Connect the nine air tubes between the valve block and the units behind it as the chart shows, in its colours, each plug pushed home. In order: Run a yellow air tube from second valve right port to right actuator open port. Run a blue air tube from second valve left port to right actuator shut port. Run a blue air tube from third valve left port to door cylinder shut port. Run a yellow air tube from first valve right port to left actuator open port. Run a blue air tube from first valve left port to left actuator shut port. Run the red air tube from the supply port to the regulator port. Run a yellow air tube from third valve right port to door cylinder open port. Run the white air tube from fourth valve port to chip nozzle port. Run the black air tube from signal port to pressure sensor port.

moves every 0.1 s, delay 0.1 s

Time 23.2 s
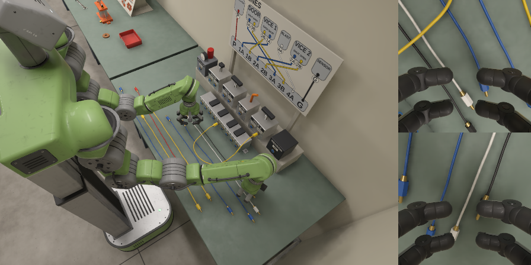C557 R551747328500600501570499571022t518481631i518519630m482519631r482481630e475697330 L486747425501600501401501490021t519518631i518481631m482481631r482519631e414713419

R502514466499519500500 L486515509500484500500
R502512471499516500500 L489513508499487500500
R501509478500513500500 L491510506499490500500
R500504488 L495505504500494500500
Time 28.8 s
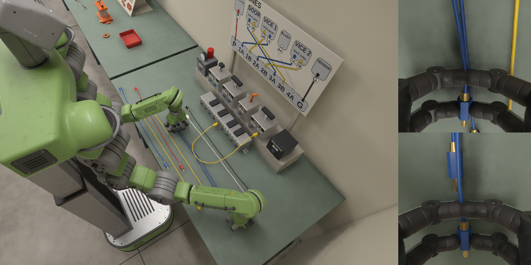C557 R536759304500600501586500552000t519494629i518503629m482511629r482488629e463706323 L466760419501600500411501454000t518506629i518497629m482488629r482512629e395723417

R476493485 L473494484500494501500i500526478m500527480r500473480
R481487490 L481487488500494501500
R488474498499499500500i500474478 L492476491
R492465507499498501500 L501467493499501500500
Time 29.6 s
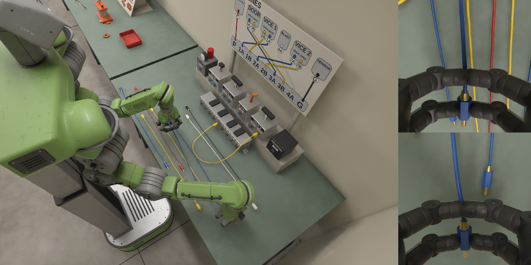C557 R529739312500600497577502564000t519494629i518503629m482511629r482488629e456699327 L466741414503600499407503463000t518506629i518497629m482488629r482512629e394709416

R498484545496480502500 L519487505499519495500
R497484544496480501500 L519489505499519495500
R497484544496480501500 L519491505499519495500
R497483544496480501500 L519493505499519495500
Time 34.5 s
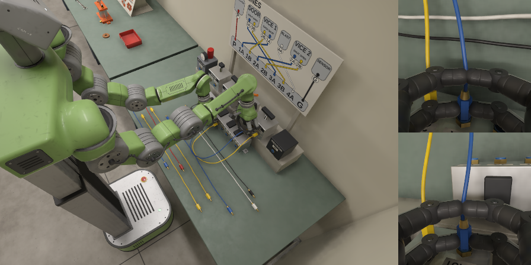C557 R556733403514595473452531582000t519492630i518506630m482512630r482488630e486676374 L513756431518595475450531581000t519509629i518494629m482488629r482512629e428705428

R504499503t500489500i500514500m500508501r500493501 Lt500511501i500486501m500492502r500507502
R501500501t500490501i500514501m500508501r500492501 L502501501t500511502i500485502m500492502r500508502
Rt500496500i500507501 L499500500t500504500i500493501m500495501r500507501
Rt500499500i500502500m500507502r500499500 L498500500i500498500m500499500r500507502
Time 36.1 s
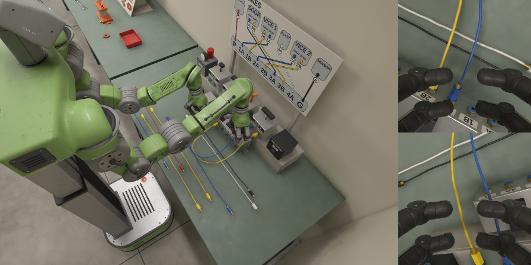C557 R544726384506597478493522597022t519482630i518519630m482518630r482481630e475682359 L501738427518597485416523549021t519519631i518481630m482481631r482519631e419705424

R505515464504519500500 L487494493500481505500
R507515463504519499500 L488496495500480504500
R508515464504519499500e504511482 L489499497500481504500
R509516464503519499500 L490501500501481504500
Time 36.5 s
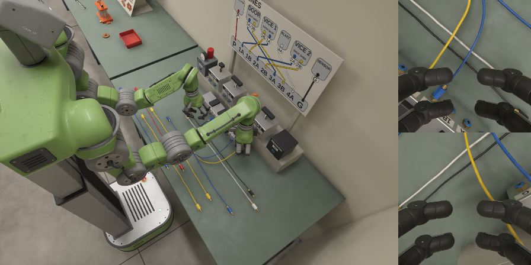C557 R547733369502598483520517597022t519482630i518519630m482518630r482481630e476688351 L496736426516598490404518524021t519519631i518481630m482481631r482518631e417706422

R509516464503519499500 L491504502501481505500
R509515464504519498500 L492506504500480505500
R508515465504519498500 L493509505500481504500
R508515465504519498500 L494511508501481504500
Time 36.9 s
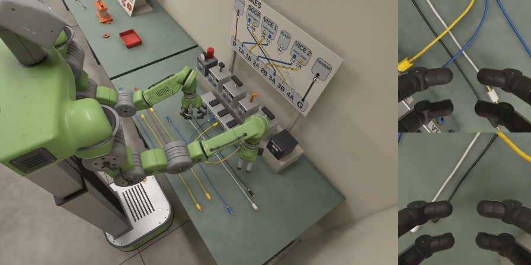C557 R551740355499599488545511588022t519482630i518519630m482518630r482481630e477693344 L493740428512599495401511496021t519519631i518481630m482481631r482518631e416707421

R508515465504518499500 L494513509501481504500
R508515464504518499500 L495515511501480504500
R509515464504519498500 L496517511500480504500
R509514465504519498500 L496517512500481504500
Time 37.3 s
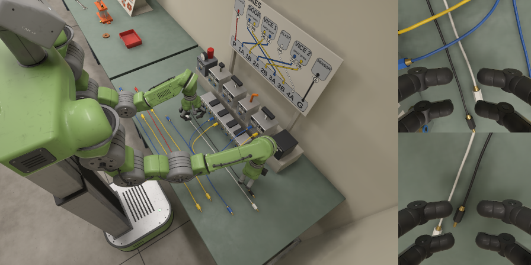C557 R555746340499600494567505574022t519482630i518519630m482518630r482481630e479697337 L492746432506600498405505469021t519519631i518481630m482481631r482518631e416709422

R508514465504519498500 L496516512501481504500
R507514467503518498500 L495515511501482504500
R506512471503515498500 L496513509501484503500
R505509478502511499500 L496510508500487503500
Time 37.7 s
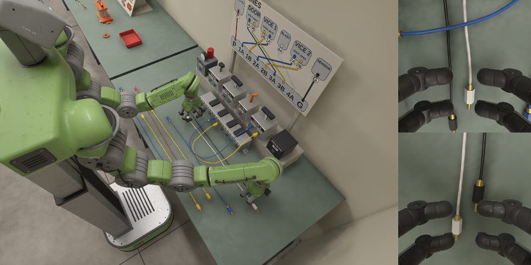C557 R558752328499600499582501558022t519482630i518519630m482518630r482481630e481700330 L491752436501600500414501449021t519519631i518481630m482481631r482518631e417711423

R502504487501506499500 L498505505
L498502502500498500500
R498498500500501499500
L498499500
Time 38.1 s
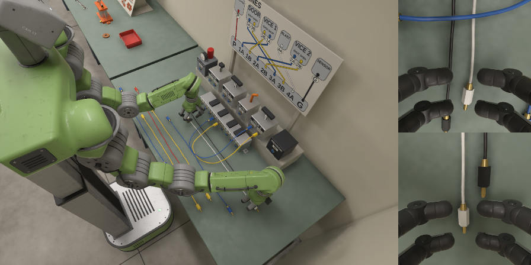C557 R558753325500600500585500553022t519482630i518519630m482518630r482481630e482701329 L490754437500600500418500443021t519519631i518481630m482481631r482518631e417712423

R499499501500500500500 L499499500500500500500
R499499500 L499499500
R499499500 L498500501
L492506507500503500500
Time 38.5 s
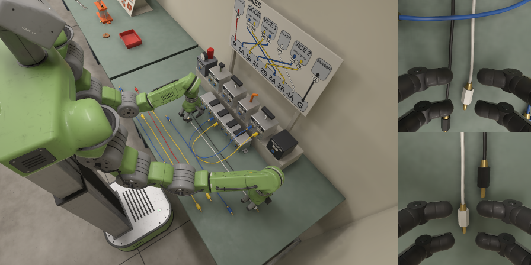C557 R558753325500600500585500553022t519482630i518519630m482518630r482481630e482701329 L490754437500600500417500444021t519519631i518481630m482481631r482518631e417712423

L486513514500507500500
L483520517500509500500
L484523518500508500500
L487520516
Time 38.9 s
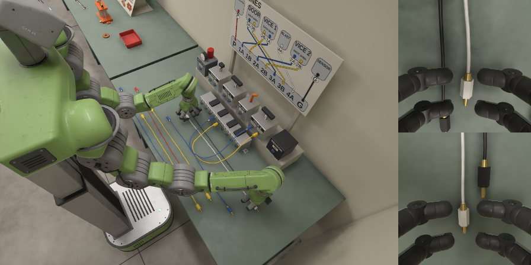C557 R558753325500600500585500553022t519482630i518519630m482518630r482481630e482701329 L484762444500600500412500453021t519519631i518481630m482481631r482518631e412715424

L490513515
L490506516
L489502517
L492500513
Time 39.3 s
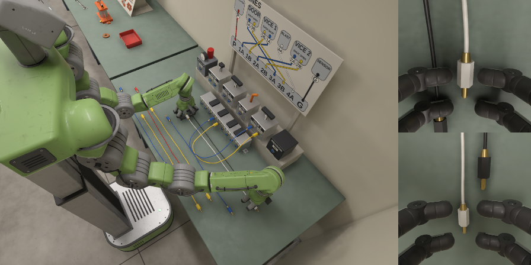C557 R558753325500600500585500553022t519482630i518519630m482518630r482481630e482701329 L481765450500600500412500453021t519519631i518481630m482482630r482518631e409716426

L496499505
L503495494
R499501500 L508492484
R499512499500499500500 L511493477
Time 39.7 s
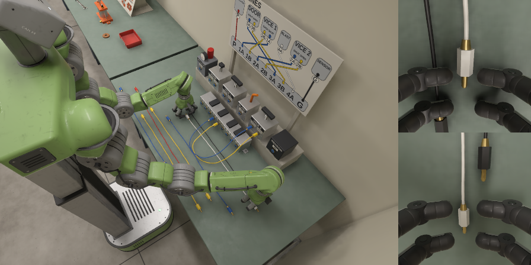C557 R558753325500600500585500553022t519482630i518519630m482518630r482481630e482701329 L482763448500600500412500453021t519519631i518481630m482481631r482518631e410716425

R498522499 L512498476
R498527499 L510503480
R499523500 L506506486
R498516500 L502507493
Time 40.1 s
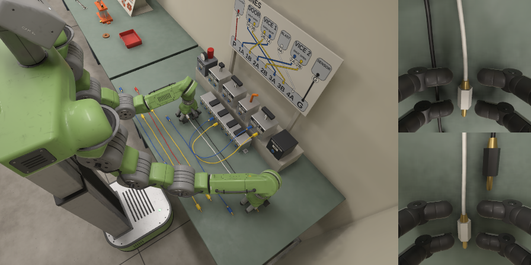C557 R558764325499600500584500553022t519482630i518519630m482518630r482481630e481703329 L486764440499600500412499453021t519519631i518481630m482481631r482518631e412716423

R498508501 L500506498
hold
Ri500499501 L498503500
hold
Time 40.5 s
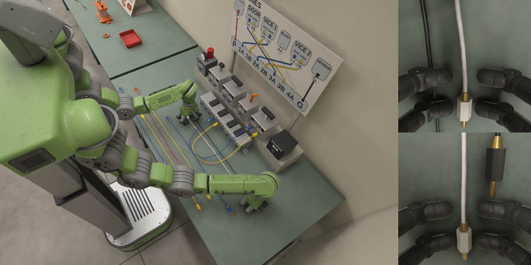C557 R558765325500600500585500553021t519482630i518518630m482518630r482482630e481704329 L487765439500600500412500453021t519518630i518482630m482482630r482518630e413716423

Rt499499501
Rt500502501i500498501m500498501r500502501 Lt500498500i500502500m500502500r500498500
Rt500504501i500495501m500496501r500504501 Lt500496500i500505500m500505500r500495500
Ri500495500m500495500
Rt500504500i500495500m500495500r500505500 Lt500497501i500504501m500504501r500496501
Rt500503500i500495500m500495500r500505500 Lt500497501i500504501m500504501r500496501
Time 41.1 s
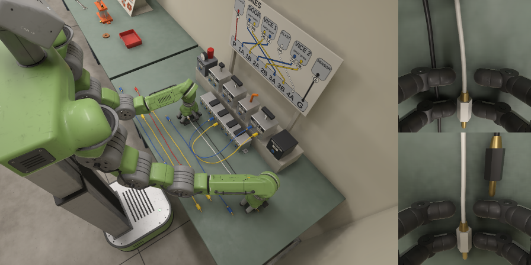C557 R558765325500600500585500553013t519486630i518514630m482514630r482485630e481704329 L487765439500600500412500453013t519515630i518485630m482485630r482514630e413716423

Rt500503500i500495500m500501500r500500501 Li500505500m500499500r500501500
Rt500503500i500495500m500501500r500499500 Lt500497500i500505500m500499500
Rt500503500i500495500 Lt500496500i500505500
Rt500503500i500495500 Li500505500
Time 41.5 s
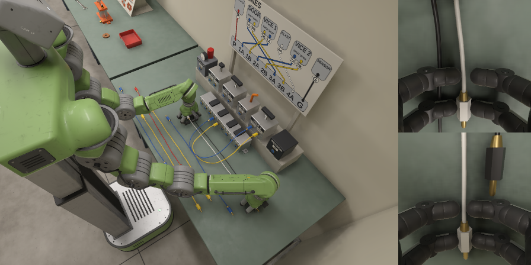C557 R558765325500600500585500553003t519489630i518508630m482514630r482486630e481704329 L487765439500600500412500453006t519511630i518490630m482485630r482515630e413716423

Rt500503500i500495500 Lt500497500i500505500
Rt500504500i500495500 Lt500497500i500505500
Ri500495500 Lt500496500i500505500
Rt500503497i500494496m500494497r500506497 Li500501500
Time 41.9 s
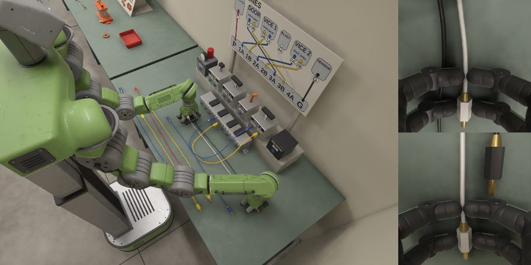C557 R559765325500600500585500553000t519491631i518507631m482515631r482485630e481704329 L487765439500600500412500453000t519508631i518492631m482485630r482515630e413716423

Rt500510492i500483488m500482490r500518490 Lt500500499i500502499m500501500r500499500
Rt500517486i500474478m500474481r500526481 Lt500493495i500513492m500512494r500488494
R498502500499499500500t500518486i500473477m500473480r500527480 Lt500486489i500523483m500523485r500478486
R498500500 L497501500t500481485i500529476m500528479r500473479
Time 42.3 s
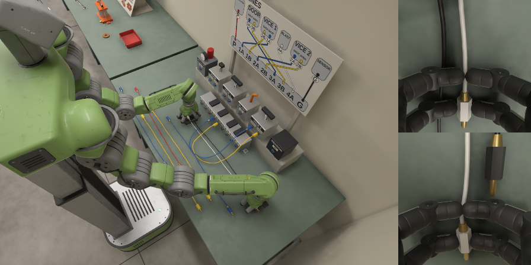C557 R558765325500600500584500554000t519494628i518502628m482512628r482488628e481704329 L487765439500600500412500453000t519507630i518494630m482488629r482512629e413716423

R498492500500500500500t500514491i500478483m500476485r500524485 L497494500i500527478m500526481r500474481
R496485499t500512492i500481486m500480488r500521488 L495487499t500485488i500523481m500524484r500476484
R487478492i500480485m500479487r500522487 L488479493i500524481
R475477485500501500500t499514490i500479483m500477485r500523485 L477478485500499499500t500484488m500525482r500475482
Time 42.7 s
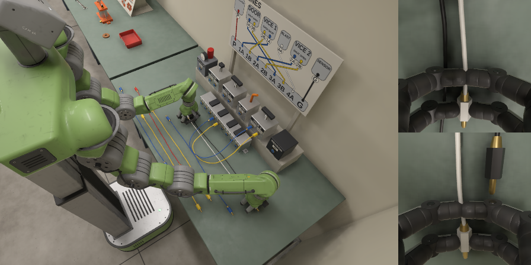C557 R557760324500600500584500554000t519493629i518503629m482511629r482488629e479704328 L485760438500600500412500453000t519505629i518496629m482489629r482512629e411715423

R463484476i500478482m500477484r500523484 L464486477i500525480r500474482
R455493471t499515489i500477481m500476483r500524483e465507492 L457494472500498500500i500526479m500526481r500474481e479505493
R452499469t500516488m500475482 L454499470500498501500t499483487
R454499469i500476480r500525482 L454501469500498500500
